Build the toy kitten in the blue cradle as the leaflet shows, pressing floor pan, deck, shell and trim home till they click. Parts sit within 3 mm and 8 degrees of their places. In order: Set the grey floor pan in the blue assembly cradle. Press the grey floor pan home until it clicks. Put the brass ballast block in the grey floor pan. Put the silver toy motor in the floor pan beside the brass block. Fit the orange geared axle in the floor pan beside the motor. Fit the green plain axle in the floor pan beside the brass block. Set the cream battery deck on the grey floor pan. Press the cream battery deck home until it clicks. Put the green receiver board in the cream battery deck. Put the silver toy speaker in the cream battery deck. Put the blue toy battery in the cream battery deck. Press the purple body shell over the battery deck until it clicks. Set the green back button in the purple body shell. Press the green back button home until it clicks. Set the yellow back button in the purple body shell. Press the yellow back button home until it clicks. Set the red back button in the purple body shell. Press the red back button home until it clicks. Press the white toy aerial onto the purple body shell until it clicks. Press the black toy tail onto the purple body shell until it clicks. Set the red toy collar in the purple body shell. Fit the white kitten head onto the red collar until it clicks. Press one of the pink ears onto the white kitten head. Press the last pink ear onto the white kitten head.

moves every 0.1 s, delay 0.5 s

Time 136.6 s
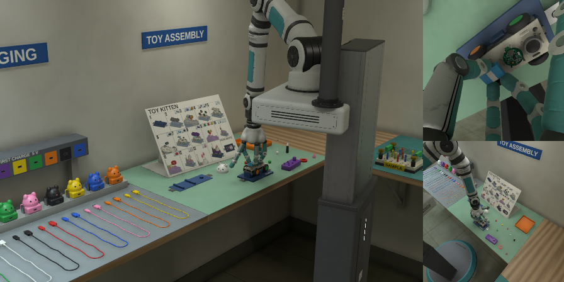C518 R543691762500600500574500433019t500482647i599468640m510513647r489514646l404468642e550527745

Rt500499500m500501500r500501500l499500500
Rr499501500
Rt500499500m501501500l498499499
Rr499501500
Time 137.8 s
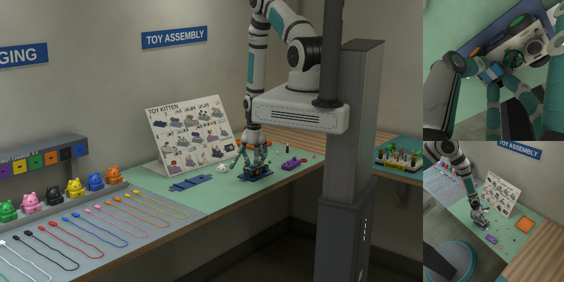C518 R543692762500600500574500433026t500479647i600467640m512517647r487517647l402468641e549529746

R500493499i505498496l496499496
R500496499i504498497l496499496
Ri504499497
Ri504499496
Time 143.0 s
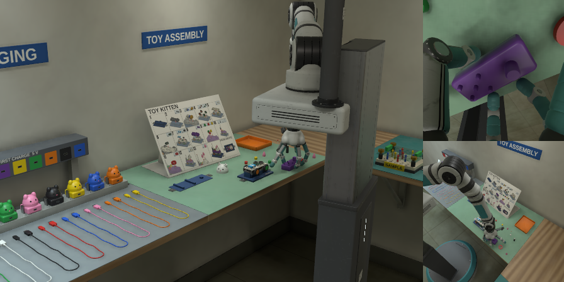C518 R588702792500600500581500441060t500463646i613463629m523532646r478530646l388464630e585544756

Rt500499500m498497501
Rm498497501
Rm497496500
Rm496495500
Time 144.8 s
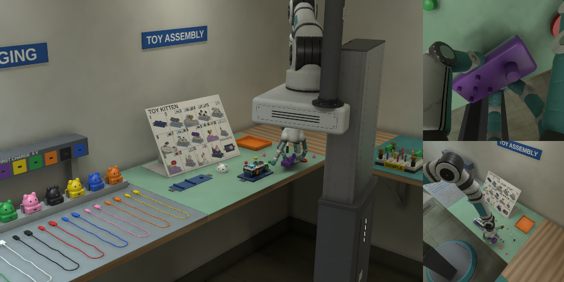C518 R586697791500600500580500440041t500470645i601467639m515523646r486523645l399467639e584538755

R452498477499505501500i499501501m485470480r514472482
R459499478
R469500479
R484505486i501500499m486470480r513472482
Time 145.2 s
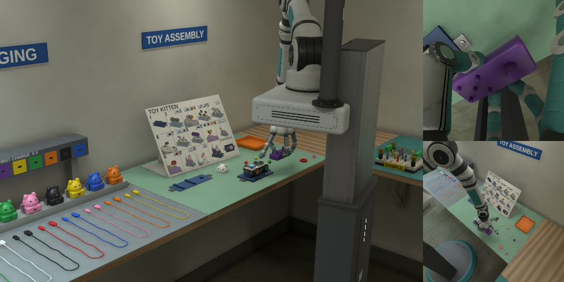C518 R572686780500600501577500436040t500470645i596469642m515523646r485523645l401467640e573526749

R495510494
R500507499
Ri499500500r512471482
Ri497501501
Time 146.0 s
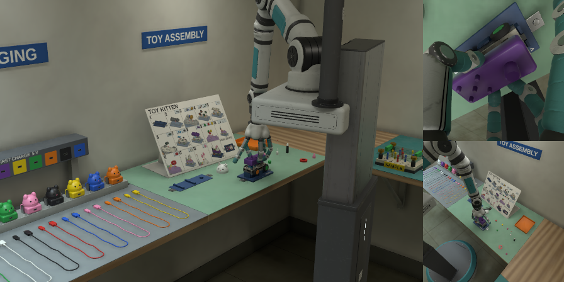C518 R547687767500600500574500433040t500470645i595469643m515523646r485523645l401468641e554525745

R502503499
R501505499
R500506499
R500506499m488469480r511471483
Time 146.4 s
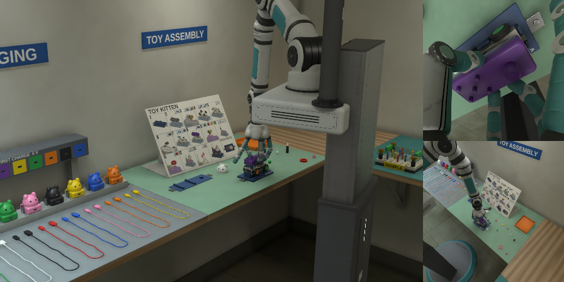C518 R547688767500600500574500433040t500469645i591471644m515523646r485522645l401468641e554525746

R501504499
hold
hold
R500504499
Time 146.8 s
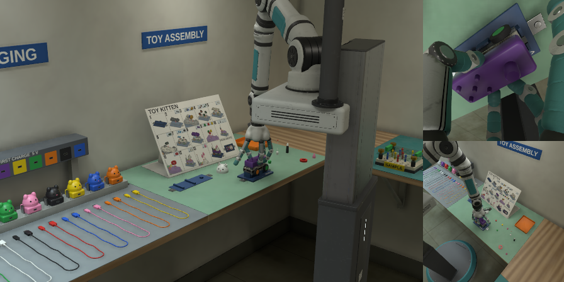C518 R547690767500600500576500435040t500469645i589471645m515523646r485522645l401468641e554527746

R500508499
R501511499t500535478m489469481r510471483
R501514499t500535477m482473480r517474482
R500514499
R500512499
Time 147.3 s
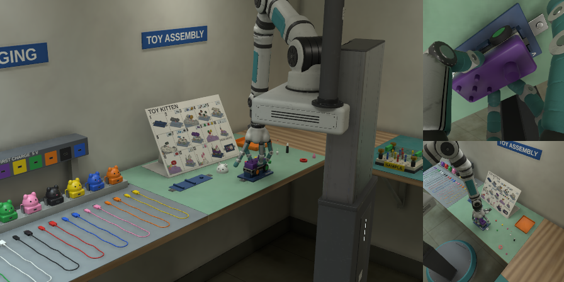C518 R547691767500600500576500435040t500469645i589471645m515522646r485522645l401468641e554529747

R501508498
R501505498
R501505498
hold
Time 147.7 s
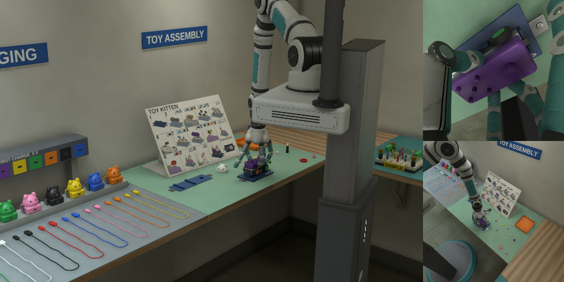C518 R547692767499600500576501435040t500469645i589471645m514522645r485522644l401468641e554530748

hold
hold
R501502498t500518492m492485493r508485493l499500500
R501500498t500499500m500499500r500499500
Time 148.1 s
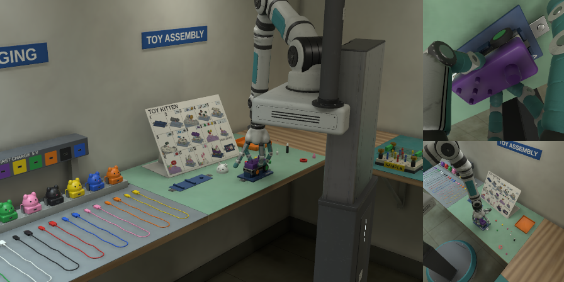C518 R547692767499600500576501435039t500471644i589471645m512524645r488524644l401468641e554530748

Rm500500499r500500499
Rm500500499r500500499
Rt500501500m500500499r499500500l501500501
R501499499t500500499m501501500r499501500
R501496499l501500501
R501491499t500500499m501501500r499501500
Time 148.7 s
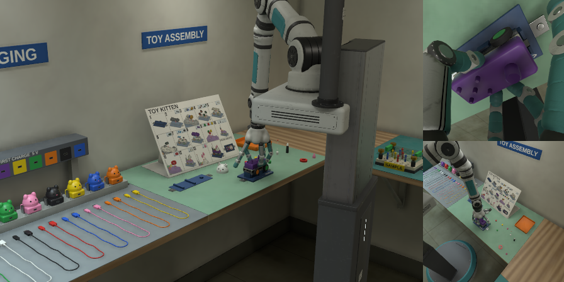C518 R547692767500600500576500435042t500469644i589471645m512525646r487525645l401468641e554529747

R501484499
R501480499
R501482499t500499501i507498496m502501501r497502501l496499497
R500486499t500498502i513496492m505503501r495502501l494498495
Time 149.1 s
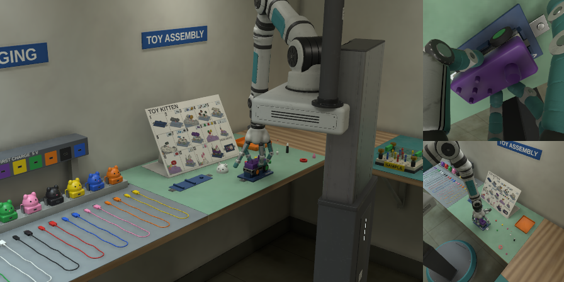C518 R547692767500600500576500435045t500467644i589471645m513526645r486526645l401468641e554530748

R500492499t500497502i518494488m506502501r495502501l489497491
Rt500498502i515495490m505502501r496502501l490497492
Ri511496492m503501501r497501501l492498494
Ri506498495r498501501
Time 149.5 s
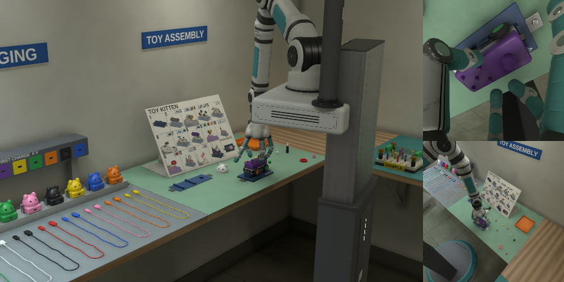C518 R547685767500600500576500435046t500467644i589471645m514527645r486526645l402468641e555524745

R501499500t500501500i503499497m500499500r500499500l493498493
R502494502500501500500t500504500m498495500r502496500
R505489507500503500500t500508500m496493500r504493500
R512489520500508500500t500510500m494491500r506492500
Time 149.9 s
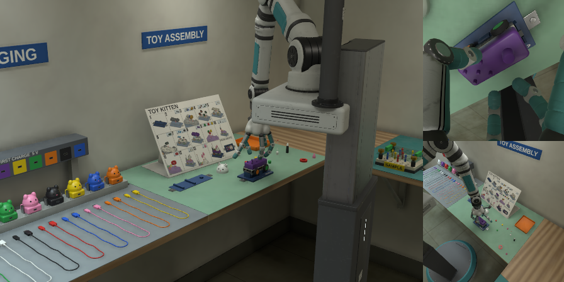C518 R547683767500600500576500435054t500464646i608465633m520529646r481529646l395466636e555521743

R518493534500511500500t500506500m497496500r503496500
R522500545500508500500t500504499i502500498m497496499r502497499l497499497
R525507550501505500500t500501500i503499497m499499500r500499500l496498496
R526515551501505500500t500504500m498497500r502497500
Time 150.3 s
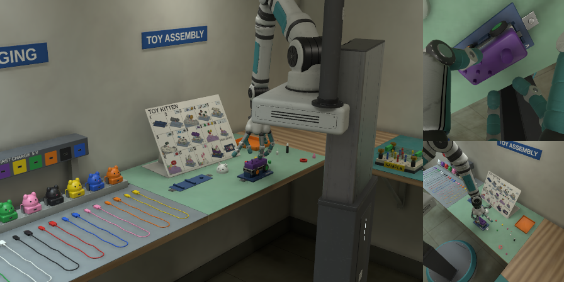C518 R548681768500600500575500434051t500467646i610464632m519527647r480527646l391465633e556521743

R525521547500505500500
R516527538t500502499m499498499r501499499l497499497
R507531528501499499500t500505498i500500499m496495498r504496498l499500499
R501527515t500499500i502499498m499500500r500501500l497499497
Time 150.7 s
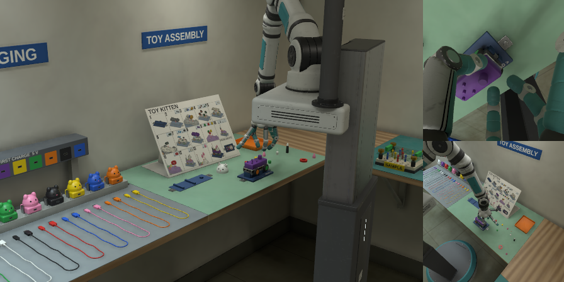C518 R556680783500600499567500425036t500475646i610464632m515521646r484521646l391465633e562522745

R500519505t500503499i502499498m498498499r501498499l498499498
R500509500t500505498i500500499m497496498r503496499l500501500
Rt500509496i496502503m496493496r505493497l504502503
Ri494502505l506502505
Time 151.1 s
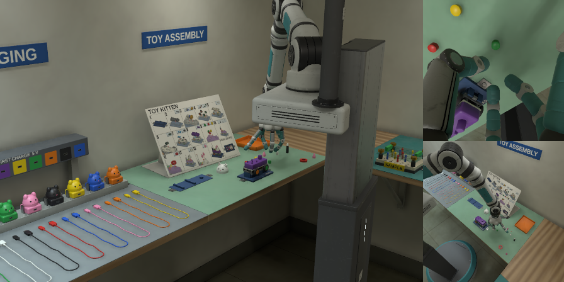C518 R565690802500600499563499422030t500478646i610464631m513518646r486519646l390464632e570536754

Rt500494503i505499496m503504502r498503502l496498496
Ri507498494m504506504
Rt500492504m504506504r496505503
Ri505498496l495499496
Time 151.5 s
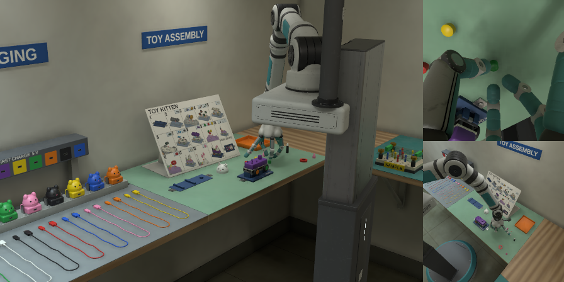C518 R565698805500600500564500423021t500483644i608465633m510515645r488516645l392465634e570545757

Ri504498496
Rl496499497
Rl496499496
Ri502500498
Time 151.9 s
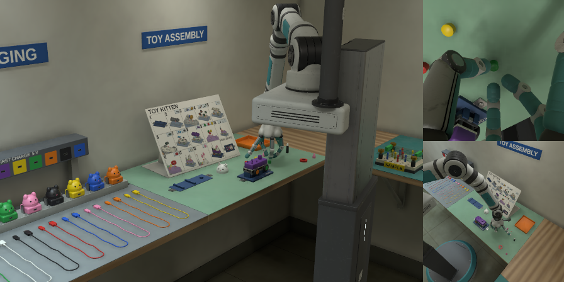C518 R565698805500600500564500423024t500480646i608465633m512516646r488516646l394465635e570545757

Rl496499496
Ri503499497
R500500499t500502500i502499498m499498500r501499500l496498496
R500505499t500505500m497496500r503497500
R501510498500500501500t500505500l497499497
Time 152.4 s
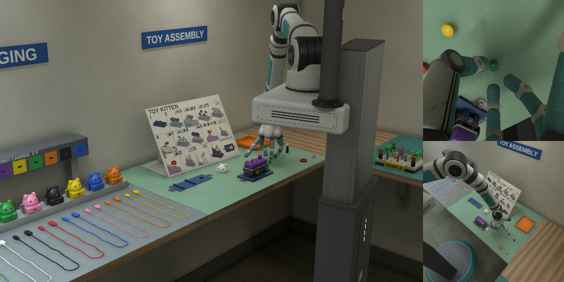C518 R565698805500600500564500423028t500478647i611464631m513517647r487517646l391465632e570545757

R501513498t500505500m497496500r503496500
R501512499t500505500m497495500r502496500
R500507499t500505500m497496500r502496500
Rt500505500m496495500r503496500
R500500499m496495499r503496500
Rt500502498m498497498r501499499l498499498
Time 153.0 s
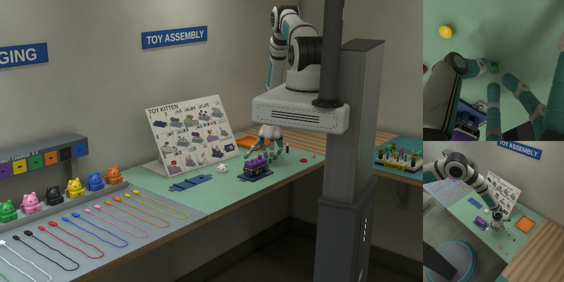C518 R565700805500600500564500423021t500482647i611464631m511515647r489516646l389464631e570547757

Rt500506496i500500499m497495496r503497497l499500499
Rt500509494i497501503m496494495r504495495l503501502
Rt500510495i494502505m495493495r505494496l506502505
Rt500509495i494502505r504494496l506502505
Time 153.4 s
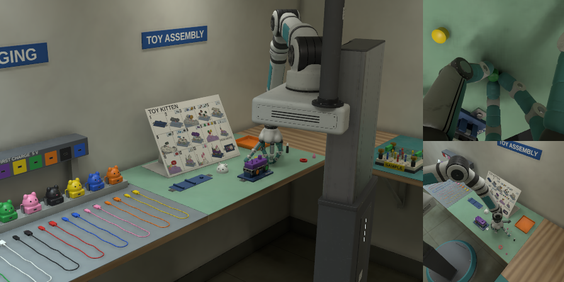C518 R565703805500600500563500423012t500487647i611464631m508511648r491512647l389464631e570550758

R500498499i494502505l504501503
R500492499i494502504l502501502
R500483497i496501503l502500501
R501470491
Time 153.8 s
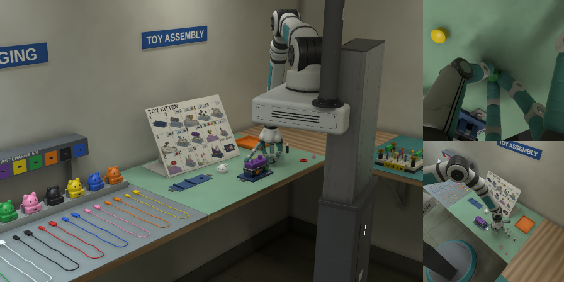C518 R565704805500600500563500423010t500488646i609464633m507510647r492511646l391465633e570551758

R501460483
R495455473500496500500i501500499l503501502
R486458463500488500500
R476469456500477499500
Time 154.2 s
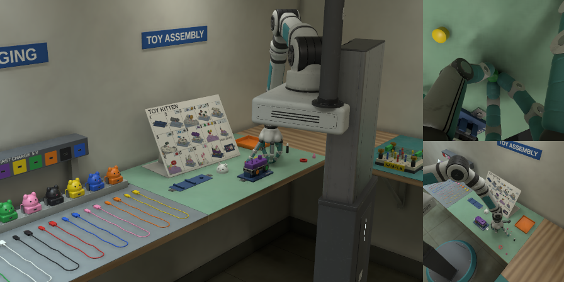C518 R565703805500600500564500423010t500488646i602467638m507510647r492511646l399468640e570550758

R470480452499469499500i498501501l502501501
R469489449499466500500i496501502
R470494448499467500500
R474499453499471500500i496501502l502501501
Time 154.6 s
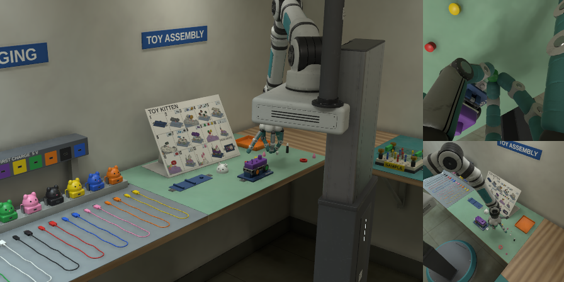C518 R564687798499600500565501424010t500488646i599467640m507510647r492511646l401467640e569533753

R479503462500478501500i496502502l503501501
R488509478500488501500
R496513492i496501502l503501501
R500509499i496501502l504501502
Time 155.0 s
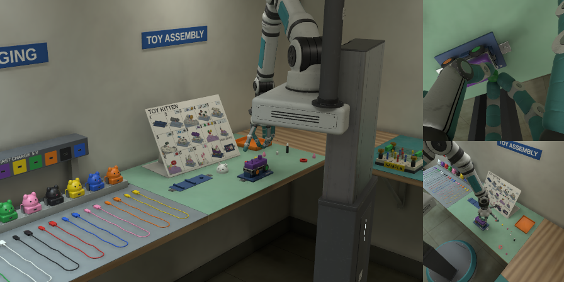C518 R552677779500600500590500457010t500488646i597468641m507510647r492511646l404469642e560519743

R501503500
R501499500500500500500
R501499499
hold
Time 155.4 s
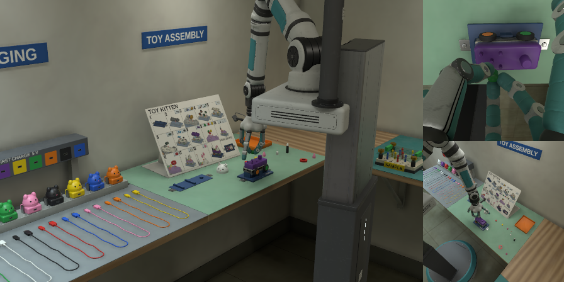C518 R542679763500600501599500489010t500488646i593470644m507510647r492511646l407470643e552518739

hold
R501501500
R501502500
R501505500
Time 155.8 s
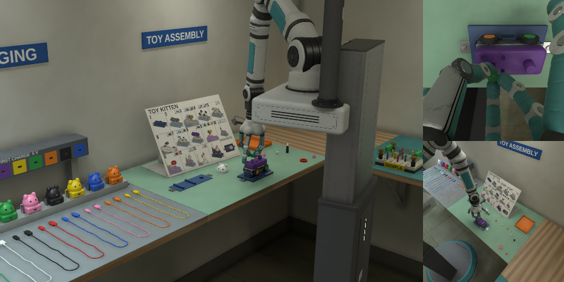C518 R542682763500600500599500490010t500488646i589471645m507510647r492511646l411471645e551520741

R501508499
R501509499
R500508499
R500505499
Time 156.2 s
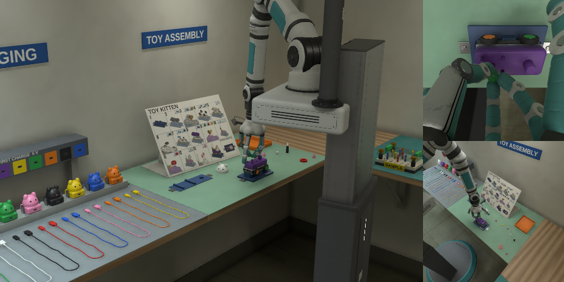C518 R542682763500600500599500490010t500488646i589471645m507510647r492511646l411471645e551520741

hold
hold
R501499499
hold
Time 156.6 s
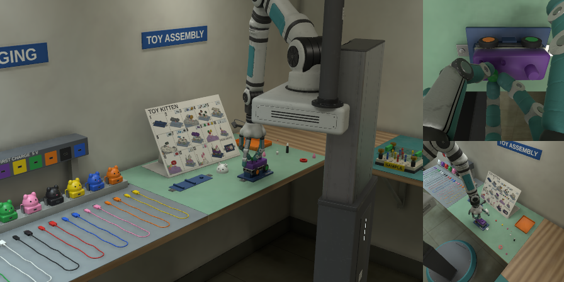C518 R542686763500600500599500490010t500488646i589471645m507510647r492511646l411471645e550523743

hold
Rt500504498m498497498r502497498
Rt500501500m500499500r500499500
Rt500499500m500501500r500501500
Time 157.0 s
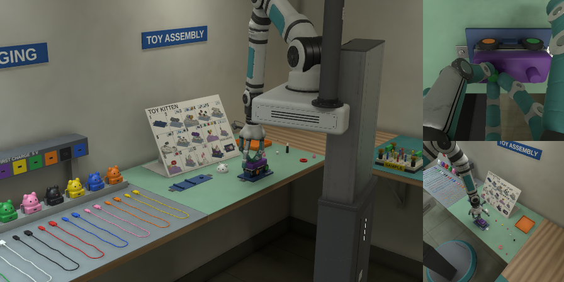C518 R542687763500600500599500490010t500488646i589471645m507510647r492511646l411471645e550524743

Rm500501500r500501500
Rt500499499m501501499r499501499
Rt500498500
Rt500497500m501502500r498502500
hold
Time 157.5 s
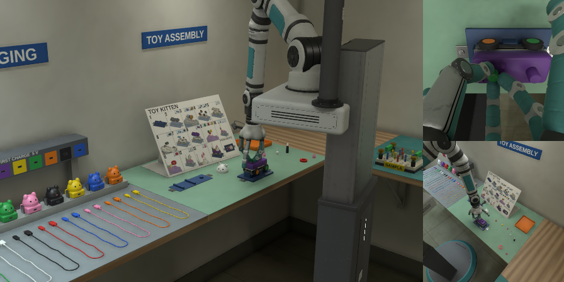C518 R542687763500600500599500490011t500487647i589471645m508511647r491512647l411471645e550524743

R501498499t500497500r500501500
R501495499r501499500
R500492499
R500491499i504499498m501501500l496499498
